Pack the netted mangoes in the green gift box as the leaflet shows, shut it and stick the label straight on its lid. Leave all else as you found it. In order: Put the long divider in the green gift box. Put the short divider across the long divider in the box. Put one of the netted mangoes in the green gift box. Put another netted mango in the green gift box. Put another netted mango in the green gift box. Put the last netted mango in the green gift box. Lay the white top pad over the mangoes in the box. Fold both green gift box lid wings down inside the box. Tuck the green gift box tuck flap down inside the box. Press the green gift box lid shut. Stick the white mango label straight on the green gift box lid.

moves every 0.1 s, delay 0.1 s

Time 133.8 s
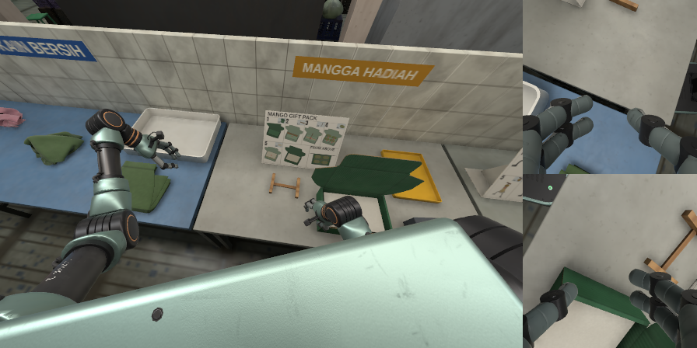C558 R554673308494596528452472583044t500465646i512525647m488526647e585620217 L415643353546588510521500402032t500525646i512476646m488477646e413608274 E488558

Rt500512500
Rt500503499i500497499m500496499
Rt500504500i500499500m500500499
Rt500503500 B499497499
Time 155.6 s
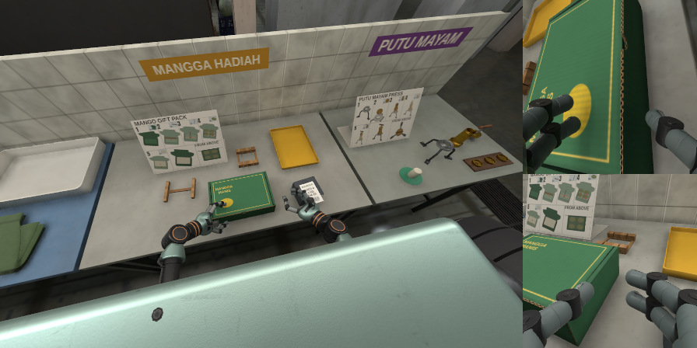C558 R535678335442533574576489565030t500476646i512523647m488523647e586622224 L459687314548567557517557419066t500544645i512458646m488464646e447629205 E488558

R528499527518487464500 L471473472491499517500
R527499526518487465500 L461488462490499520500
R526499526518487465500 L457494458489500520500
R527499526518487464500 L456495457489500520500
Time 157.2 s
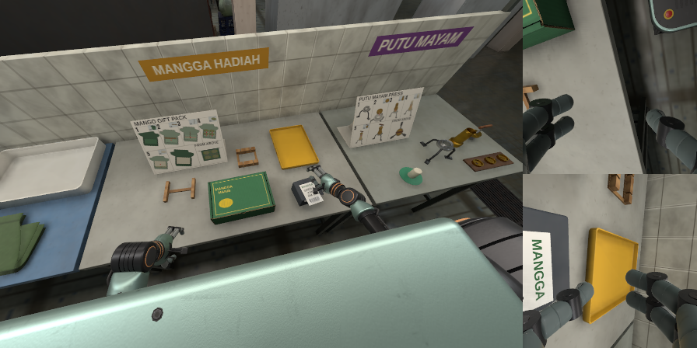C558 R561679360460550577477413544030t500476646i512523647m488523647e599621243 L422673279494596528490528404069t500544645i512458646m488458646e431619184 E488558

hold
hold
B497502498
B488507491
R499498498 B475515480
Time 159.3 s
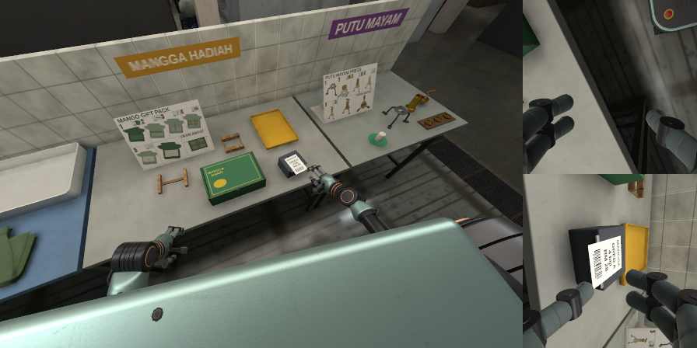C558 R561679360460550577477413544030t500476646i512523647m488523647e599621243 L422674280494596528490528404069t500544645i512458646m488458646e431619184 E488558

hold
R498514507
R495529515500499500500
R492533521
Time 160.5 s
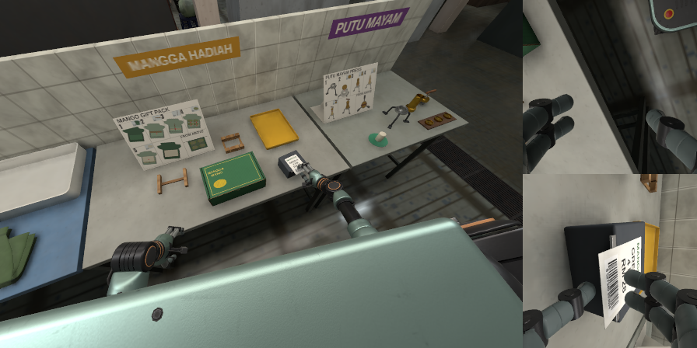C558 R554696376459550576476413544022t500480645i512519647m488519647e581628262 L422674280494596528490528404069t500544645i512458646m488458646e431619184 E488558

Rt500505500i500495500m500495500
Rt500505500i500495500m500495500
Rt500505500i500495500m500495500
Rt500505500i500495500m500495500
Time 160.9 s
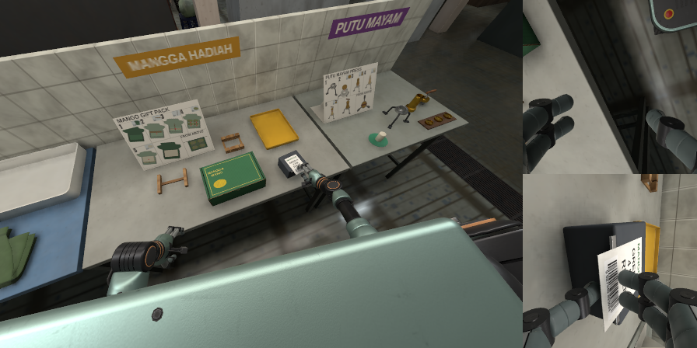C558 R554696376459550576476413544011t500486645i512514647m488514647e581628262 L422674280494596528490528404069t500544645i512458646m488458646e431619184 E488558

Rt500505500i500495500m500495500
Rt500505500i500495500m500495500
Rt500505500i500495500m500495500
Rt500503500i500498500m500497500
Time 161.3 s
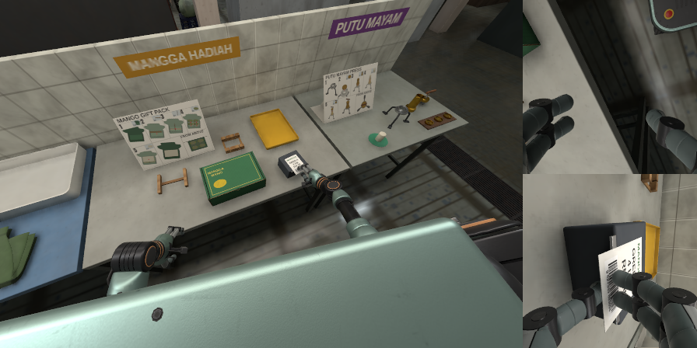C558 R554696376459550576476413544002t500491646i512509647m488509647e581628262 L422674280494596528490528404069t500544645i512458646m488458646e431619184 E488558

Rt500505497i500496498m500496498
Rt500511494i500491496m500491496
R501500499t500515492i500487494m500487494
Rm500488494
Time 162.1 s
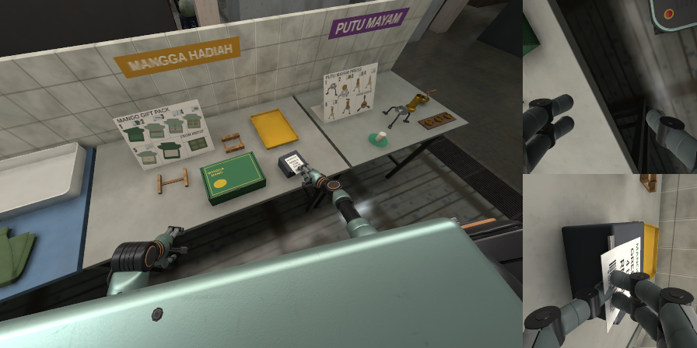C558 R554695377459549577476413543000t500494644i512508646m488508646e581628262 L422674280494596528490528404069t500544645i512458646m488458646e431619184 E488558

R504489493
R506485490
R506480488
R505479489
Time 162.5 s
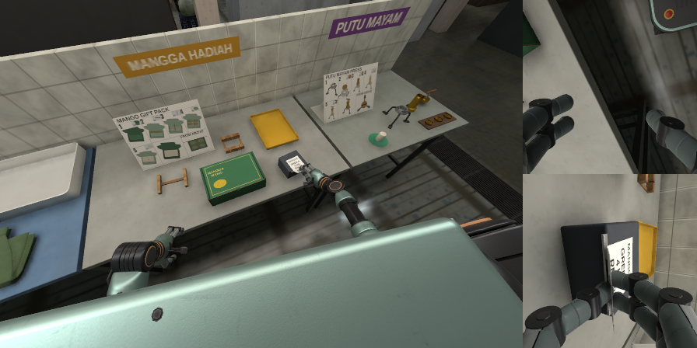C558 R556689373459550576476413544000t500495644i512507646m488507646e585627257 L422674279494596528490528404069t500544645i512458646m488458646e431619184 E488558

R505480489
R507479488
R508479485
R509478483
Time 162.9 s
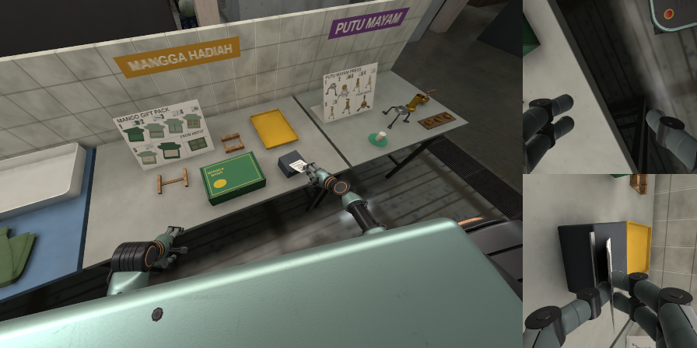C558 R559680367459550576476414544000t500495644i512507646m488507646e593624250 L422674279494596528490528404069t500544645i512458646m488458646e431619183 E488558

R509477482
R509473482
R508467483
R506471488
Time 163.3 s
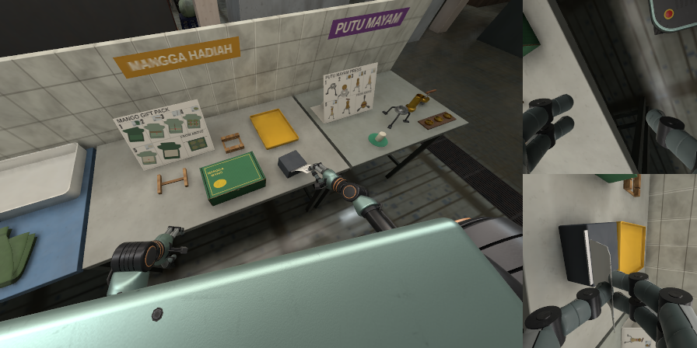C558 R563669361459550576476413544000t500495644i512507646m488507646e605617243 L422674280494596528490528404069t500544645i512458646m488458646e431620184 E488558

R502484494
hold
hold
hold
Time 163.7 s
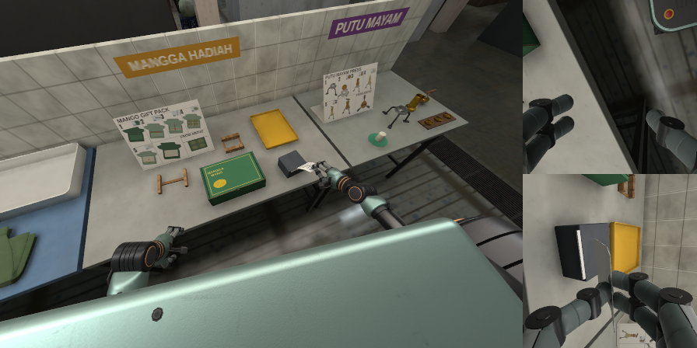C558 R563667360459550576476413544000t500495644i512507646m488507646e609614242 L422674280494596528490528404069t500544645i512458646m488458646e431619184 E488558

hold
R487498499500503500500
R474497500500507500500
R463496502500510500500
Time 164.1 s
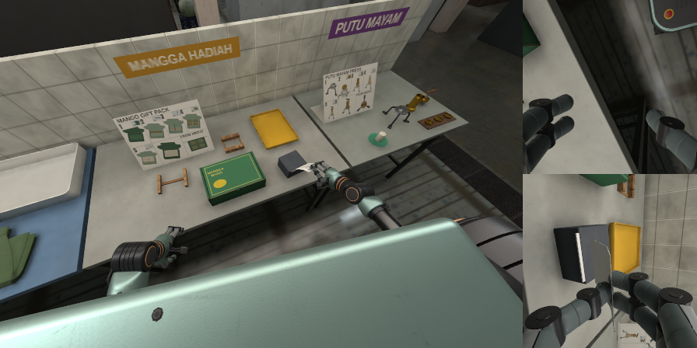C558 R556666360464550579479413545000t500495644i512507646m488507646e602618241 L422674280494596528490528404069t500544645i512458646m488458646e430620184 E488558

R456495503500511500500
R451494503500513500500
R453494503500513499500
R460495502500511499500t500511494m500488494
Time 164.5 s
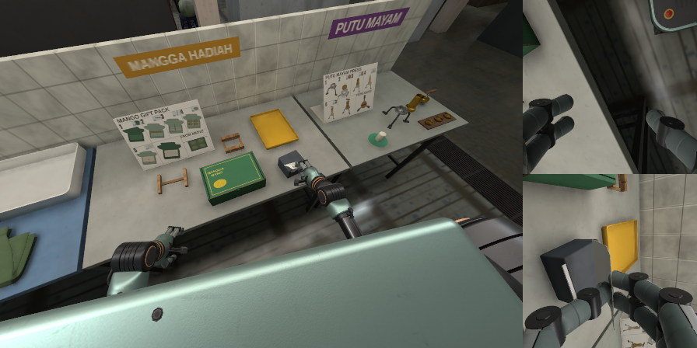C558 R540665362477550584487413548000t500495644i512507646m488507646e573629236 L422674280494596528490528404069t500544645i512458646m488458646e431620184 E488558

R476496501500507500500
hold
hold
hold
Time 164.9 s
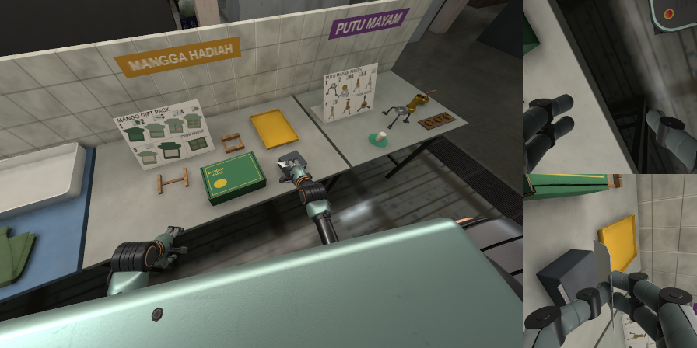C558 R534664362482550585490413549000t500494644i512507646m488507646e561630235 L423674280494596528490528404069t500544645i512458646m488458646e431619184 E488558

hold
B501501501
B504509508
B510522519
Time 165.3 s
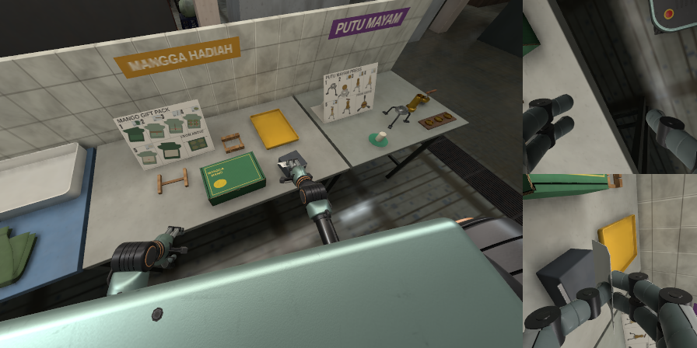C558 R533664362482550585490413549000t500494644i512507646m488507646e561630235 L422673280493596528490528404069t500544645i512458646m488458646e430620184 E488558

B517536530
B522547538
B524552542
B523550541
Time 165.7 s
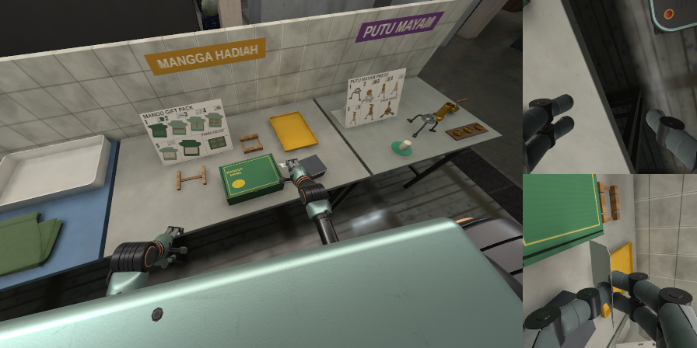C558 R533664362482550585490413549000t500494644i512507646m488507646e560630235 L422674279494596528490528404069t500544645i512458646m488458646e429619183 E488558

B519542535
B514531527
Rt500511495 B507515513
hold
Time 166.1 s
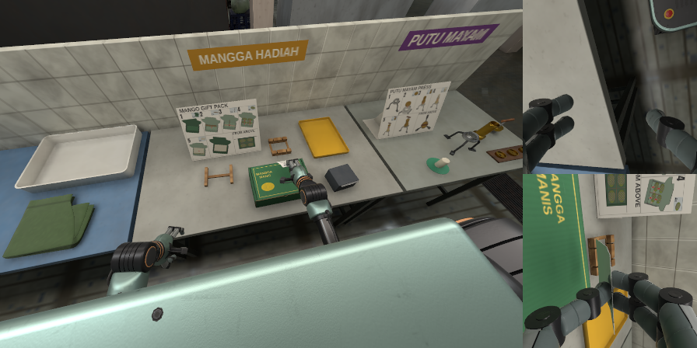C558 R536664362483550585489413549000t500494644i512507646m488507646e565630234 L424674279495596528490528404069t500544645i512458646m488458646e435619183 E488558

hold
hold
hold
hold
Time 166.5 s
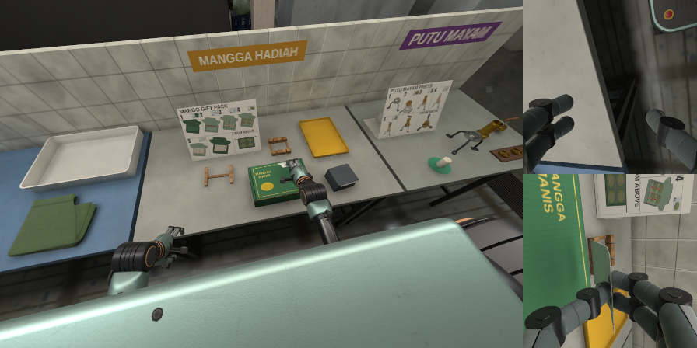C558 R534664362482550585490413549000t500494644i512507646m488507646e560630235 L422674280494596528490528404069t500544645i512458646m488458646e430619184 E488558

hold
hold
hold
hold
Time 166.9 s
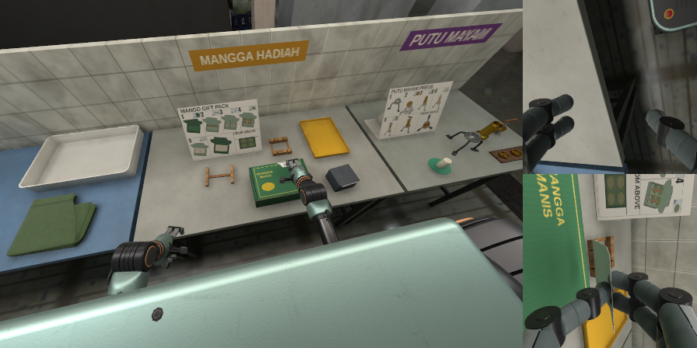C558 R534664362482550585490413549000t500494644i512507646m488507646e562630235 L423674280494596528490528404069t500544645i512458646m488458646e431619184 E488558

hold
R500516498t500509496i500490495m500490495
R500532496t500506497i500492496m500492496
R502535493499500499500t500504498i500493497m500494497
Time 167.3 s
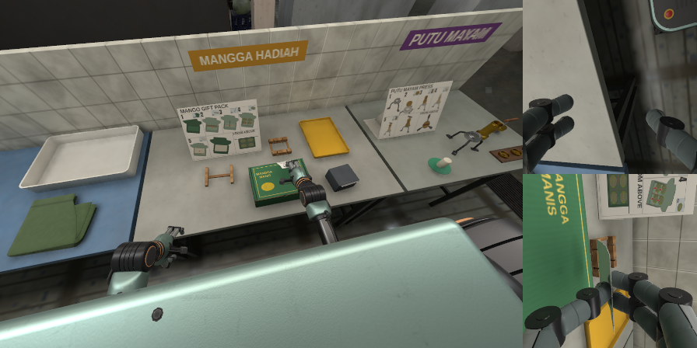C558 R534670362482550585490413549000t500494644i512507646m488507646e561630235 L422674280494596528490528404069t500544645i512458646m488458646e431620184 E488558

R503529490t500503499i500494498m500495498
R503525488498500500500t500503499i500495498
R503523488496500500500t500502499i500496498m500496498
R503519490495500499500
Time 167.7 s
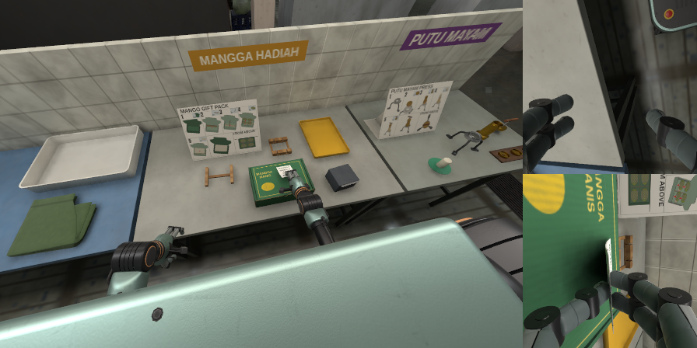C558 R535682357482553583489415552000t500493645i512506646m488507646e562630234 L422674280494596528490528404069t500544645i512458646m488458646e431619184 E488558

R502516492493500498500t500502500i500497499m500497499
R501507495487500497500t500501500i500499500m500499500
R500498498481500496500t500499500i500501500m500501500
R500495501479500496500t500498500i500503500m500503500
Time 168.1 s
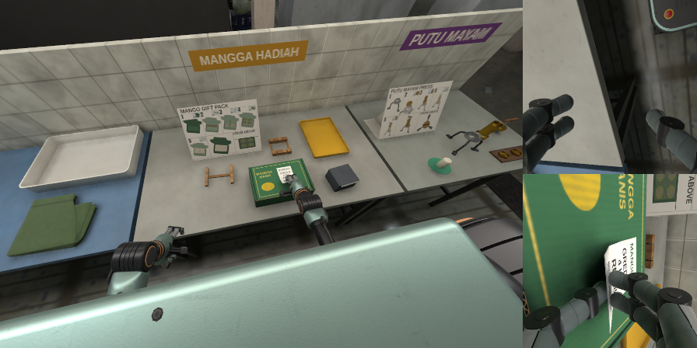C558 R536686355485570570485429569000t500491645i512507646m488507646e561631236 L422674280494596528490528404069t500544645i512458646m488458646e431619184 E488558

R499497502479500496500t500501500i500500499m500500499
R499498504479500496500t500500499i500501500m500501500
R499499505479500495500t500496499i500504500m500504500
R500500506479500495500t500489500i500509501m500509501
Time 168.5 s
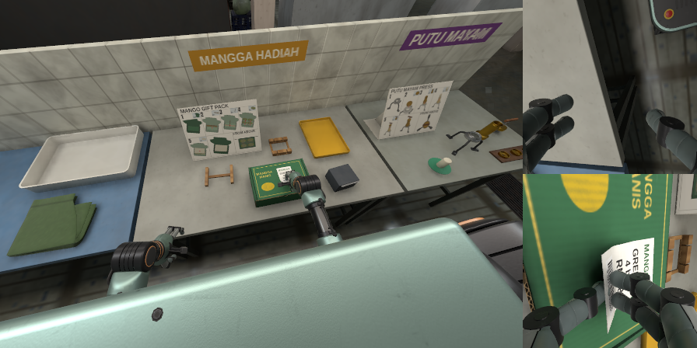C558 R536686356490586549482450585001t500491645i512509646m488509646e558632250 L422674280494596528490528404069t500544645i512458646m488458646e431619184 E488558

R499501505479500496500t500492501i500505501m500505501
R499501505479500496500t500487500i500509500m500509500
R499501505479500496500t500491500i500505500m500505500
R499502505479500496500t500488499i500508500m500508500
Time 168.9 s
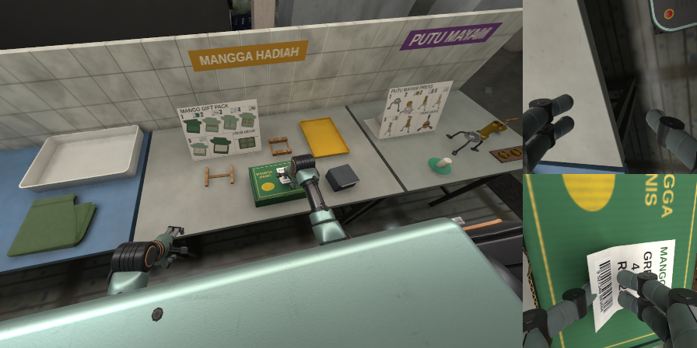C558 R535687358496598518480482596025t500476645i512518646m488518646e555630267 L422674279494596528490528404069t500544645i512458646m488458646e431619183 E488558

R499503505479500496500t500491500
R499504504480500496500t500491500i500506500m500506500
R500503502481500496500t500493500i500506500m500506500
R502502493488500497500i500506500
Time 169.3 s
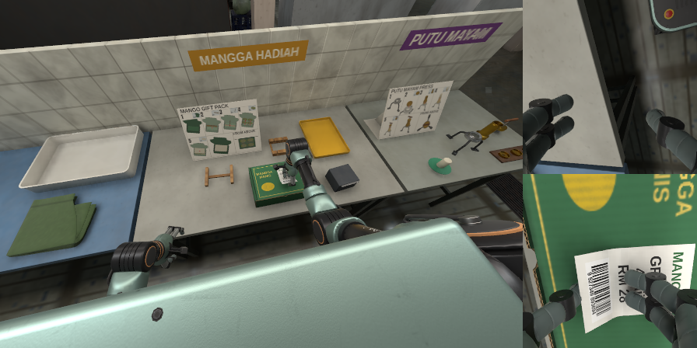C558 R535688359502599490479510597035t500470645i512522645m488522645e551623286 L423674279494596528490528404069t500544645i512458646m488458646e431619183 E488558

R504502483t500493500i500509501m500508501
R505503476499500500500t500500501i500508501m500507501
R505503475t500499501i500505501m500504501
R505503477t500501501i500501501
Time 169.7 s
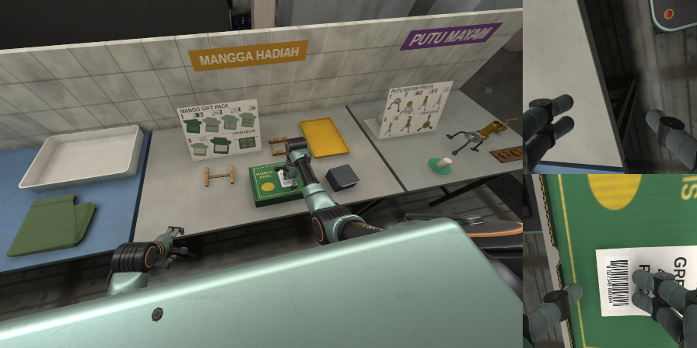C558 R536688352502599489480512597048t500466645i512531646m488530646e552625282 L423674279494596529490528404069t500544645i512458646m488458646e431619184 E488558

R505504479t500502500
R503504486t500503500i500499500
hold
Rt500502500
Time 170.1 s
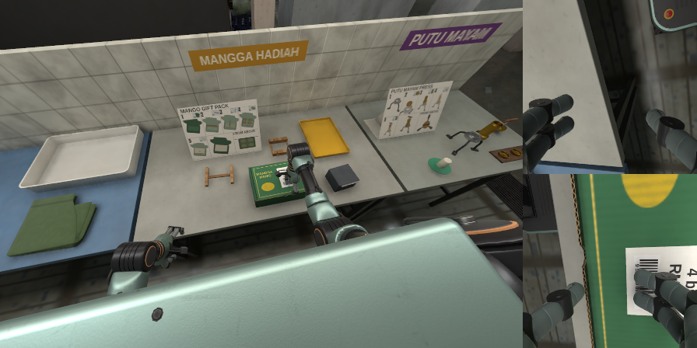C558 R537689348502599489480511597045t500468646i512531646m488531646e553627276 L423674280494596528490528404069t500544645i512458646m488458646e431619184 E488558

hold
R501503498
R500503505
R498503514
R496502521i500501501
R496501522i500503501m500504501
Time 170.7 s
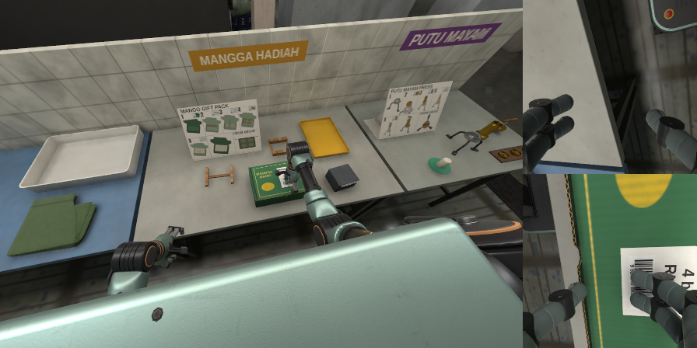C558 R537689352503599488480512597041t500469646i512527646m488526646e552625283 L422674280494596529490528404069t500544645i512458646m488458646e431620184 E488558

R496501522i500504502m500506502
R496501522i500506502
R496501522m500508502
R496502522i500507502
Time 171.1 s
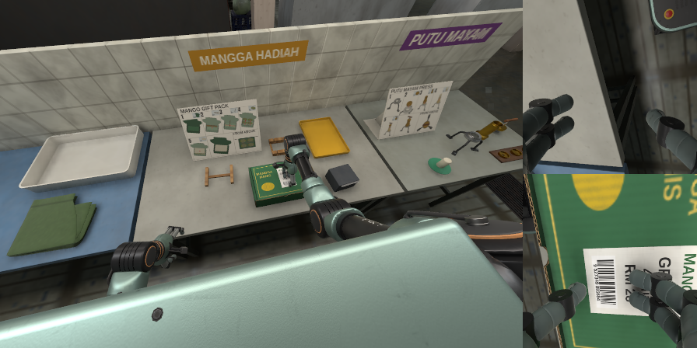C558 R535688360503599487480513597041t500469646i512526646m488526646e550619292 L422674280494596528490528404069t500544645i512458646m488458646e431619184 E488558

R496502522i500508502m500509502
R496500521i500508501m500509501
R498488513i500509501m500509501
R499477505i500508501m500508501
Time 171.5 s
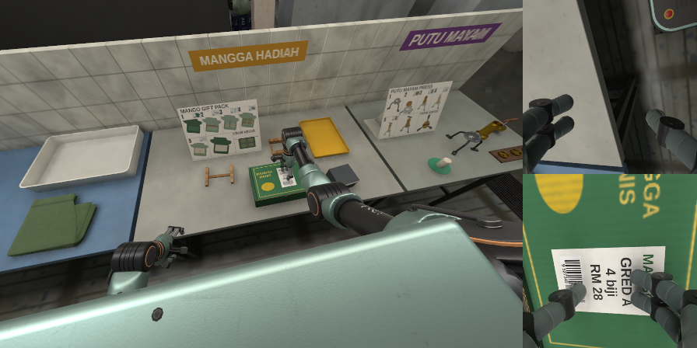C558 R533686369503599488480513597047t500469646i512532647m488533647e548613300 L423674279494596528490528404069t500544645i512458646m488458646e431619183 E488558

R500480500i500501500m500501500
Ri500496500m500496500
Ri500495499m500495499
hold
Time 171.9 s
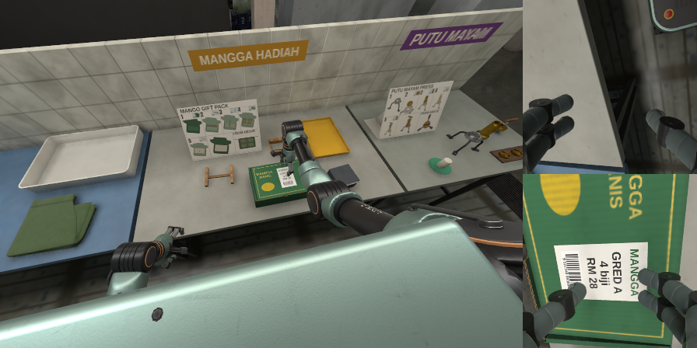C558 R533681369502599488480512597048t500469646i512533647m488533647e548614299 L423674279494596528490528404069t500544645i512458646m488458646e431619183 E488558

hold
hold
R501499500
R501499500
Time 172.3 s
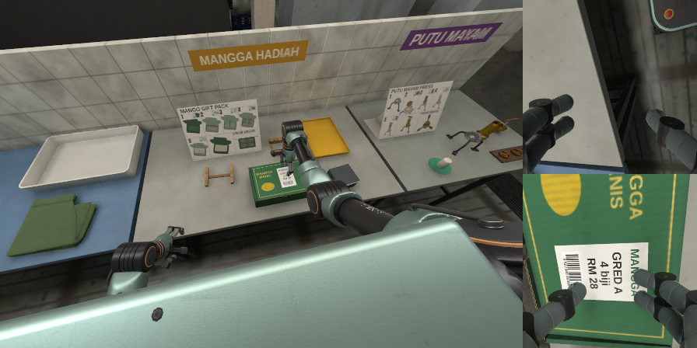C558 R533682369502599488480512597045t500469646i512530647m488531646e548614299 L423674279494596528490528404069t500544645i512458646m488458646e431619183 E488558

hold
hold
hold
R505497486503498500500t500492500i500508500m500508500
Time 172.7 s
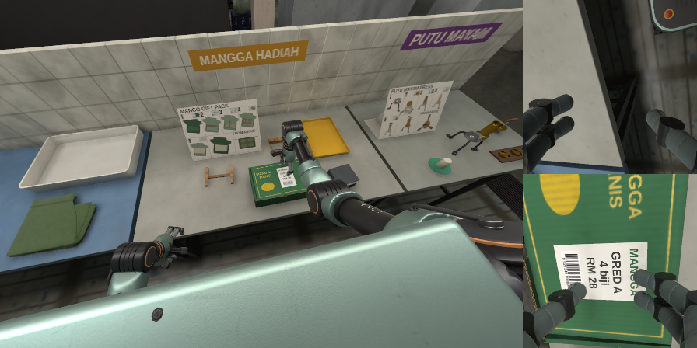C558 R533682370502599488479512597045t500469646i512530647m488531646e548614299 L423674279494596528490528404069t500544645i512458646m488458646e431619183 E488558

R510495472506496500500t500483500i500517500m500516500
R513495463506495500500t500483500i500517500m500516500
R515494458507494500500
R517494453508493500500
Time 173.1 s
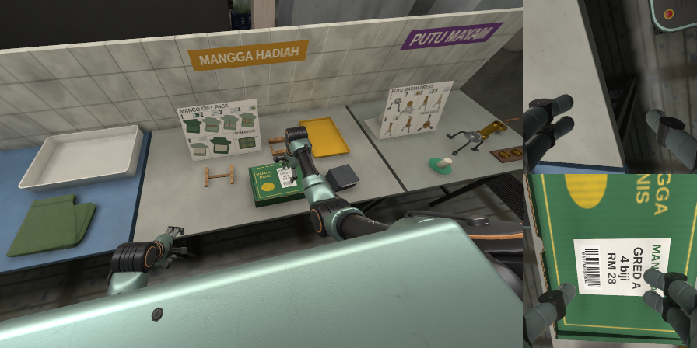C558 R537679356503600498473503596077t500452646i512546647m488546647e553626280 L423674279494596528490528404069t500544645i512458646m488458646e431619183 E488558

R519494449509493501500
R522493442510492501500
R524493438511491501500
R525493434511491502500
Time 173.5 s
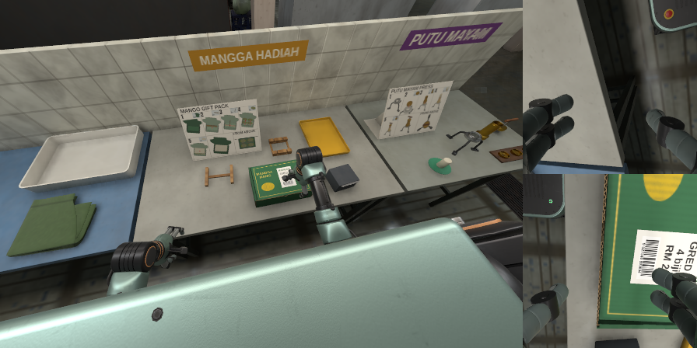C558 R545677337501599511463490593080t500451646i512548647m488547646e564632249 L422674279494596528490528404069t500544645i512458646m488458646e431619183 E488558

R524492436511491502500
R521492442510492503500
R516494455508493503500
R508497475
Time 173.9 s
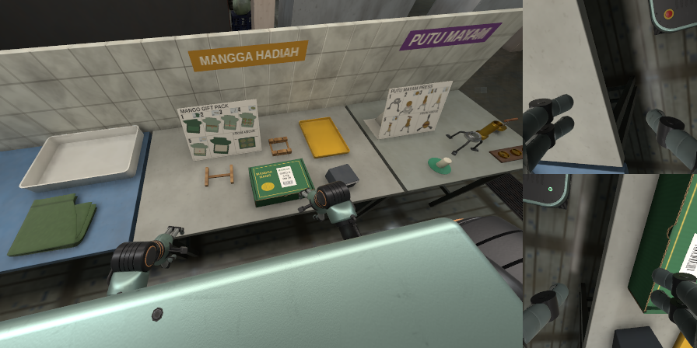C558 R554674311495596527452473584080t500451646i512548647m488547646e585621221 L422674280494596529490528404069t500544645i512458646m488458646e431620184 E488558

hold
hold
hold
hold
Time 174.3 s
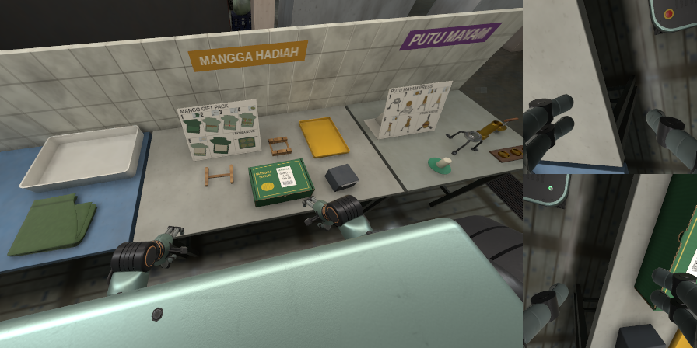C558 R555673309494596528451473583080t500451646i512548647m488547646e587620219 L422674280494596528490528404069t500544645i512458646m488458646e431619184 E488558

hold
hold
hold
hold
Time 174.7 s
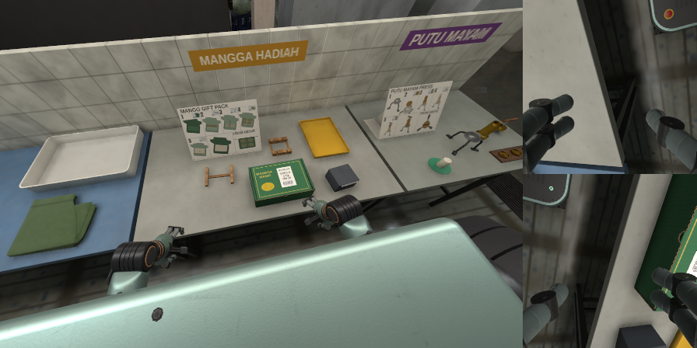C558 R555674309494596528451473583080t500451646i512548647m488547646e587620219 L422674280494596528490528404069t500544645i512458646m488458646e431620184 E488558

hold
hold
hold
hold
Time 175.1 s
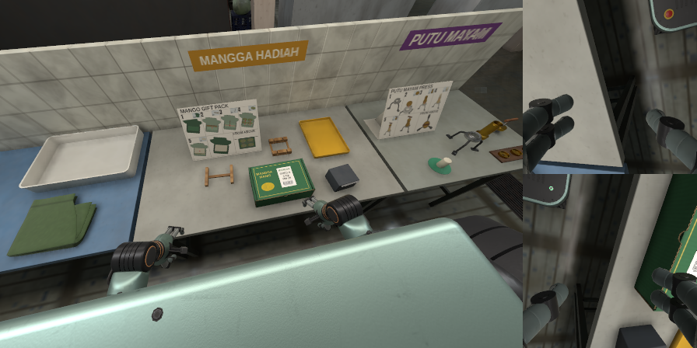C558 R555674309494596528451473583080t500451646i512548647m488547646e587620219 L422674280494596528490528404069t500544645i512458646m488458646e431619184 E488558

hold
hold
hold
hold
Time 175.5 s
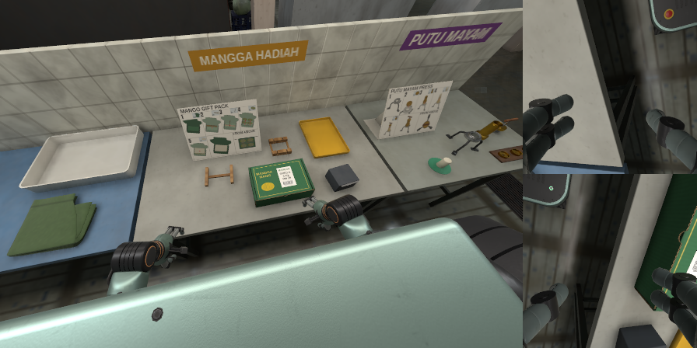C558 R555674309494596528451473583080t500451646i512548647m488547646e587620219 L422674280494596528490528404069t500544645i512458646m488458646e431619184 E488558

hold
